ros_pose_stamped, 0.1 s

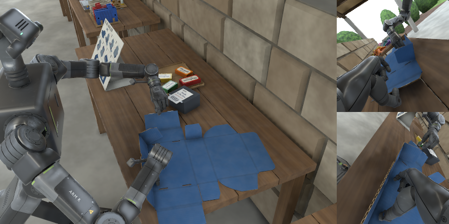R 391 -63 15, 1 2 -100, 3 100 2, 67, tips 18 -11 122, 15 98 126, 6 44 75, -10 40 66, -21 39 60. L 459 238 64, 1 -44 -90, -3 90 -44, 29, tips 16 -16 107, 16 -77 108, 6 -44 74, -10 -40 66, -21 -39 60. Base. Camera 322 -920 973, 13 78 -61, 98 -20 -6
right_pose: {position: {x: 0.3908, y: -0.0626, z: 0.0146}, orientation: {x: 0.015, y: 1.000, z: 0.010, w: 0.003}}
right_gripper: {position: 0.0669}
right_thumb: {thumb_x: 0.0176, thumb_y: -0.0112, thumb_z: 0.1225}
right_index: {index_x: 0.0153, index_y: 0.0976, index_z: 0.1258}
right_middle: {middle_x: 0.0060, middle_y: 0.0437, middle_z: 0.0747}
right_ring: {ring_x: -0.0097, ring_y: 0.0405, ring_z: 0.0663}
right_little: {little_x: -0.0211, little_y: 0.0389, little_z: 0.0600}
left_pose: {position: {x: 0.4589, y: 0.2376, z: 0.0637}, orientation: {x: -0.015, y: 0.974, z: -0.225, w: 0.004}}
left_gripper: {position: 0.0295}
left_thumb: {thumb_x: 0.0156, thumb_y: -0.0160, thumb_z: 0.1068}
left_index: {index_x: 0.0160, index_y: -0.0773, index_z: 0.1075}
left_middle: {middle_x: 0.0060, middle_y: -0.0436, middle_z: 0.0741}
left_ring: {ring_x: -0.0099, ring_y: -0.0402, ring_z: 0.0660}
left_little: {little_x: -0.0214, little_y: -0.0392, little_z: 0.0596}
base: {forward: 0.0000, left: 0.0000, turn_left: 0.000}

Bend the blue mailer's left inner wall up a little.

right_pose: {position: {x: 0.3892, y: -0.0643, z: 0.0035}, orientation: {x: 0.016, y: 1.000, z: 0.000, w: -0.001}}
right_gripper: {position: 0.0519}
right_thumb: {thumb_x: 0.0184, thumb_y: -0.0086, thumb_z: 0.1230}
right_index: {index_x: 0.0155, index_y: 0.0942, index_z: 0.1263}
right_middle: {middle_x: 0.0060, middle_y: 0.0437, middle_z: 0.0746}
right_ring: {ring_x: -0.0098, ring_y: 0.0405, ring_z: 0.0662}
right_little: {little_x: -0.0206, little_y: 0.0389, little_z: 0.0600}
left_pose: {position: {x: 0.4579, y: 0.2317, z: 0.0646}, orientation: {x: -0.014, y: 0.973, z: -0.230, w: 0.002}}
left_gripper: {position: 0.0282}
left_thumb: {thumb_x: 0.0162, thumb_y: -0.0162, thumb_z: 0.1061}
left_index: {index_x: 0.0154, index_y: -0.0777, index_z: 0.1078}
left_middle: {middle_x: 0.0060, middle_y: -0.0436, middle_z: 0.0740}
left_little: {little_x: -0.0211, little_y: -0.0392, little_z: 0.0597}
